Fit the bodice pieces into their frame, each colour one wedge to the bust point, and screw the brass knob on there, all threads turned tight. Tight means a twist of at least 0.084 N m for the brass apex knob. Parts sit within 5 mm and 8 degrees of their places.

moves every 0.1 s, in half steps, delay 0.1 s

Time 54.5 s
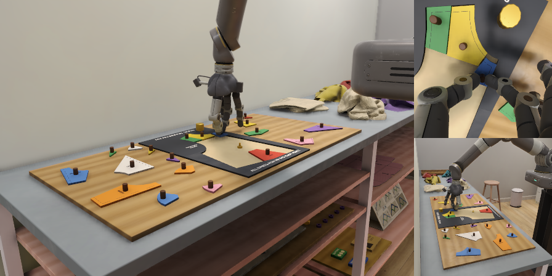C514 R511565532494600505546499589006t500483675i530595676m500512678r470594676e534436453

R493504510t500507497m500490496
R494502507t500502499m500497499
R497502503t500499500m500501500
R500502500500498500500t500498500m500502500
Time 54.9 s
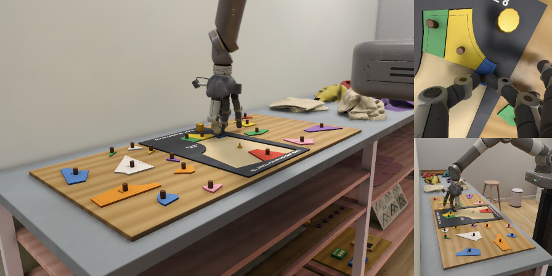C514 R510566533494600505546499589006t500483675i530595676m500513678r470594676e534437454

R500500500t500497500m500503500
R500498500t500496500m500504500
R500496500t500493500i500514492m500507500r500514493
R502496501t500496500i500517491r500520489
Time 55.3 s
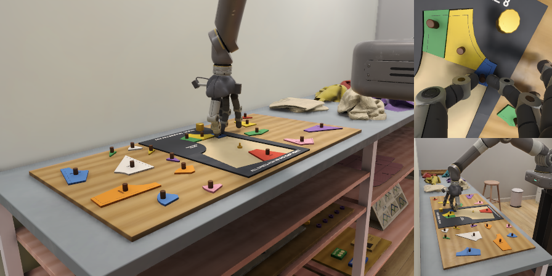C514 R510566533494600504545499589014t500480676i530595676m500517678r470594676e534437454

Ri500517490m500504500
Ri500516489r500518488
Ri500512491
R500498500i500510491r500509493
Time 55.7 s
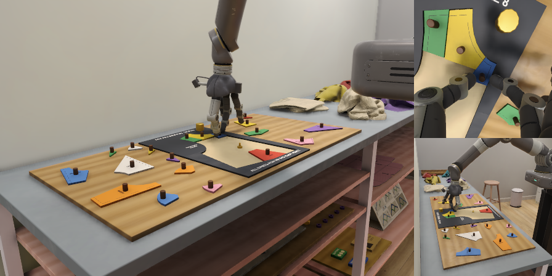C514 R510566533494600504545499589022t500476676i530614666m500521678r470615665e534437454

R500494500i500506495
R500490500r500502498
R500476500i500505496
R501462502i500502498r500503497
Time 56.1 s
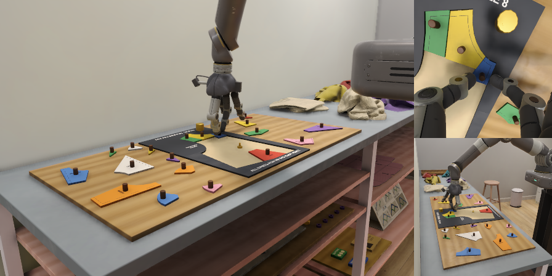C514 R510565533494600505545499589022t500476676i530622659m500521678r470622659e534436454

R506456514502506501500
R514460531503514503500i500501499
R526466562506526508500i500503497r500504496
R539474588509538511500
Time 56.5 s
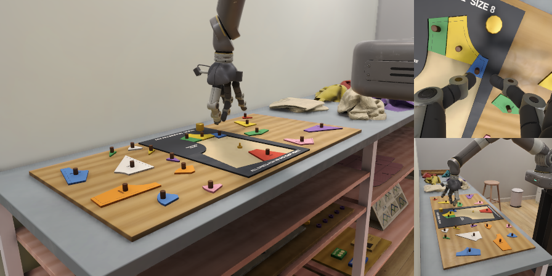C514 R511556537493600506550498587022t500476676i530622659m500521678r470622660e536432453

R547482603511546512500i500503497
R548488608514548510500i500503497e513536535
R545492611516548509500
R545500611519550507500
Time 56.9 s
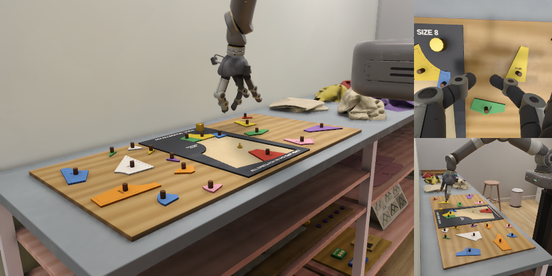C514 R521551559489598517576497565022t500476676i530622659m500521678r470622659e540436460

R547506611519550506500
R545512611519548506500
R542518608520548504500
R536522598518544501500
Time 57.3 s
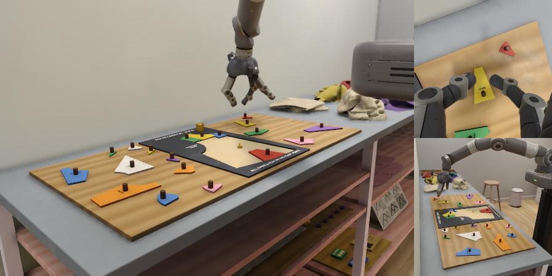C514 R531552584495594533595494532022t500476676i530622659m500521678r470622659e543451469

R526530570515530500500
R515532542510518501500
R507520519
R500506506504502501500
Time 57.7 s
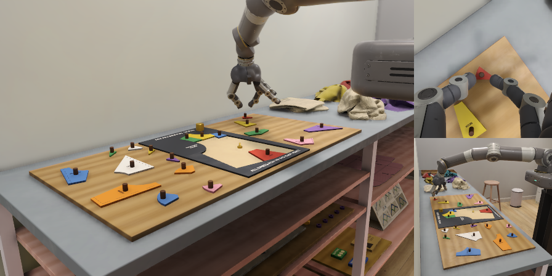C514 R538559600504591541600493506022t500476676i530622659m500521678r470622659e550470477

hold
R498500499
R500502500
R500512500
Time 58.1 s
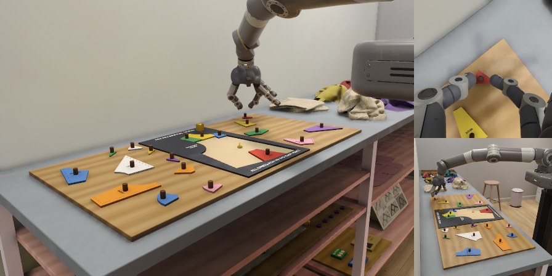C514 R538559601504590543600493506022t500476676i530622659m500521678r470622659e550470477

R501522498
R500528500
R500526500t500503500i500502498m500496500r500503497
R500518500t500504500
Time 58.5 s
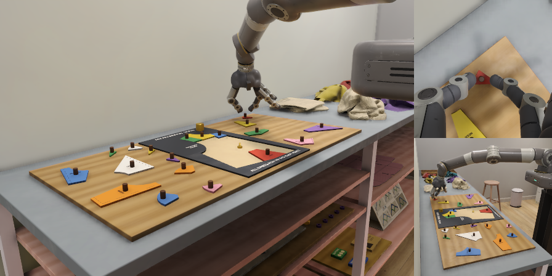C514 R538564601504590543600493506022t500476676i530622659m500521678r470622659e551474478

R498510499t500504500m500495500
Rt500504500i500503497m500495500r500503497
R500502500t500504500m500495500
Rt500504500m500495500
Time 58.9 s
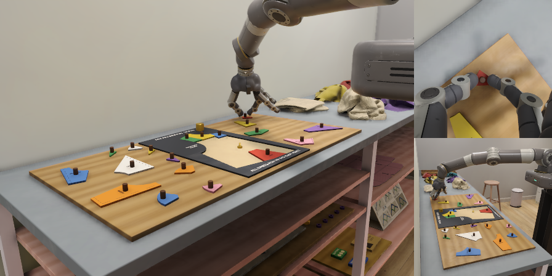C514 R538566601504590543600493506013t500480676i530621660m500517678r470621660e551475478

Rt500504500m500495500
Rt500499500m500499500
Rt500503498i500503498m500494497r500502498
Rt500507497i500499501m500488494r500499501
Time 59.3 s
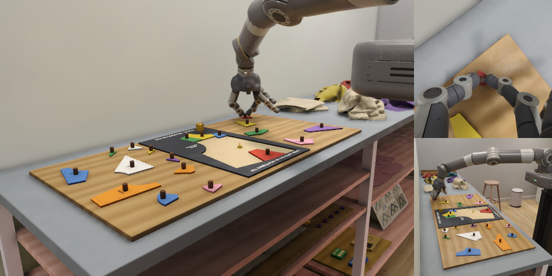C514 R538566601504590543600493506008t500483676i530621661m500514679r470621661e551475478

R500494500t500509496i500494505m500486493r500495504
R500486500i500492506m500488495r500493506
R500474500t500509497i500491507m500488495r500492506
R501464498500498500500i500493505r500493505
